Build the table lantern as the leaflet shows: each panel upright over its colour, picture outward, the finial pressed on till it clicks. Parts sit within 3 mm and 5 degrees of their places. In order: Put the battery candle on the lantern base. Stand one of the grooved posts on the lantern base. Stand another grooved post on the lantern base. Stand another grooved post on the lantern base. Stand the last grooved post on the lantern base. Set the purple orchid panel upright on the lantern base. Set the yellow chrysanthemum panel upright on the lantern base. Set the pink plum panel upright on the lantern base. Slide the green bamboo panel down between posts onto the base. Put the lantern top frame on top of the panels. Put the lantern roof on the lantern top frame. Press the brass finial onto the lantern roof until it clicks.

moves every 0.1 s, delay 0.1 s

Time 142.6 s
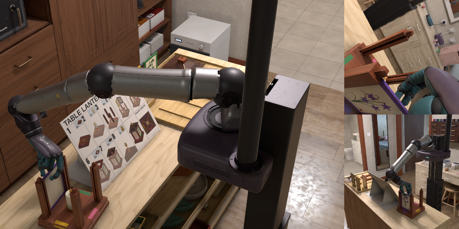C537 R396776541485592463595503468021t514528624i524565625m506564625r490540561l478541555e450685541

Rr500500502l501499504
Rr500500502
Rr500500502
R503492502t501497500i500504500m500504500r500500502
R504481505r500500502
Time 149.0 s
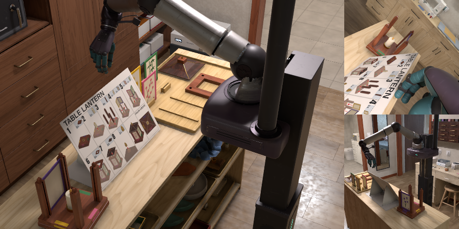C537 R435738645496600503464501407028t515525624i524568625m506568625r490540566l479539559e483650602

R511499533499511498500
R512500535498516497500
R512500534497520497500
R511499532497523497500
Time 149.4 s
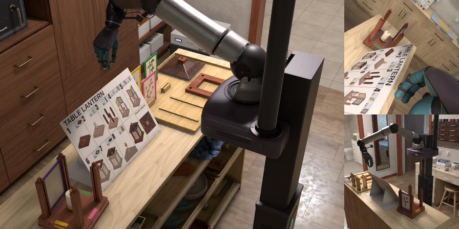C537 R438738656500600501450501413028t515525624i524568625m506568625r490540566l479539559e485653609

R510499531497524497500
R510500531496524497500
R511500531496524497500
R511500532495524497500
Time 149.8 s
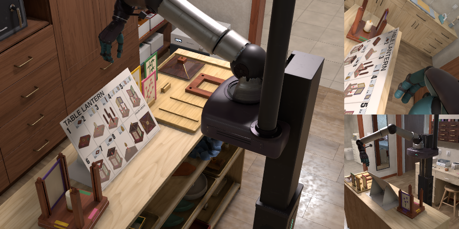C537 R441738666503600496429499430028t515525624i524568625m506568625r490540566l479539559e488655615

R510500531496524498500
R511502531495524498500
R511503530495524498500
R511504530494524498500
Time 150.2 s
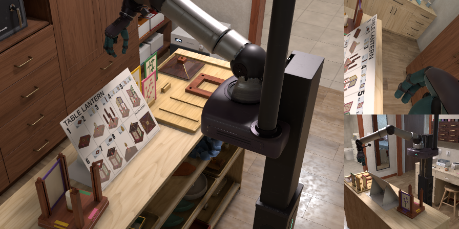C537 R444738675504599490414499449028t515525624i524568625m506568625r490540566l479539559e491657619

R510505530494524498500
R510507530494524499500
R510509529494524499500
R511510529494524500500
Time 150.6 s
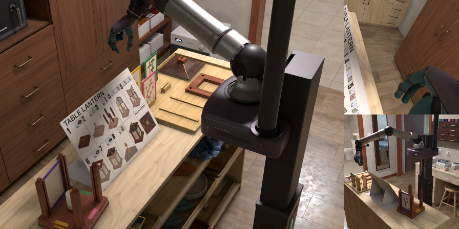C537 R447741686502598481403498477028t515525624i524568625m506568625r490540566l479539559e495661626

R510512528494524500500
R510513527494524500500
R510515526493524500500
R510517525493524500500
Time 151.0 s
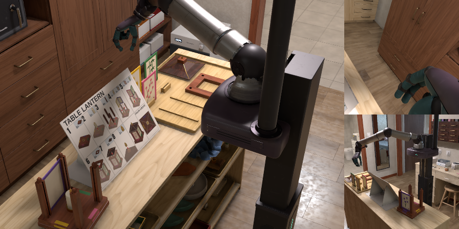C537 R449745695497596474400498504028t515525624i524568625m506568625r490540566l479539559e498665631

R510518524493524501500
R509520523493524501500
R509522522493523502500
R509524523493522502500
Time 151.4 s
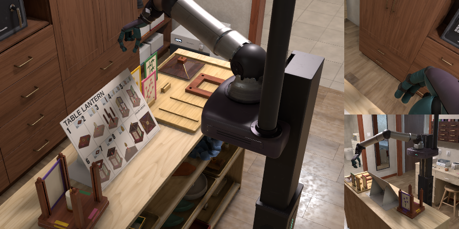C537 R451750702490594468404499527028t515525624i524568625m506568625r490540566l479539559e500669634

R509530524494519502500
R508535523495515502500
R505536515
R502531506
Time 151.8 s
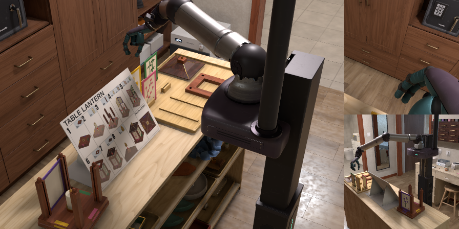C537 R454762711480591464412500547028t515525624i524568625m506568625r490540566l479539559e505680640

R500520499
hold
hold
hold
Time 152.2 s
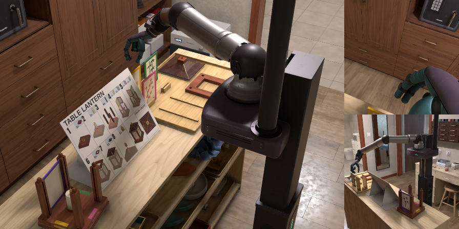C537 R454767711480591464412500548028t515525624i524568625m506568625r490540566l479539559e506684641

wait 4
R500498497
hold
hold
hold
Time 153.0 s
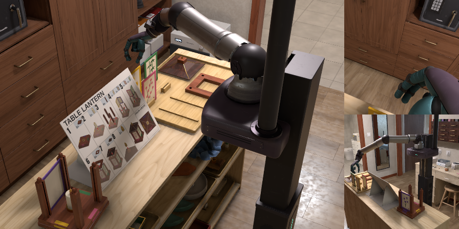C537 R453767710480591464412499548028t515525624i524568625m506568625r490540566l479539559e505683640

hold
R500511497
R499523495
R497535492
R496538491
